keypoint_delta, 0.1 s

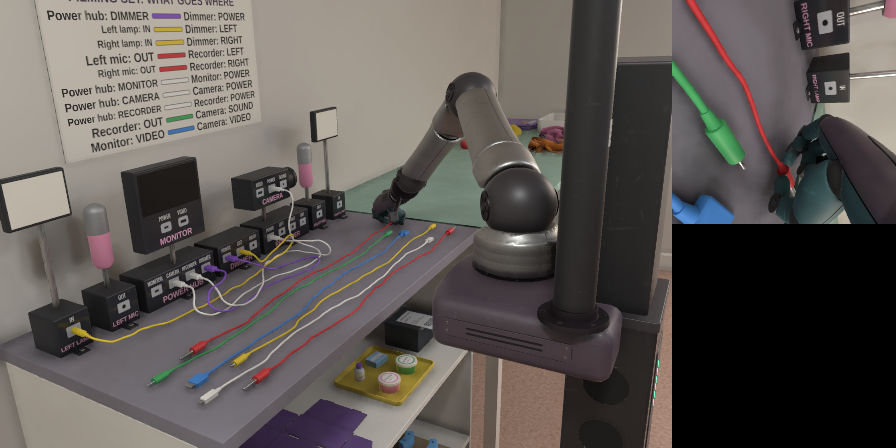R 140 517 1631, 32 78 54, -86 0 51, 2, tips 18 34 106, 18 58 108, 6 44 69, -10 40 61, -21 40 55. Base. Camera 519, -1 30 95, 100 5 0

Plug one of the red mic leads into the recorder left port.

R502456497489501507496501501t501509495i502490494m500500497r500500498l500501498
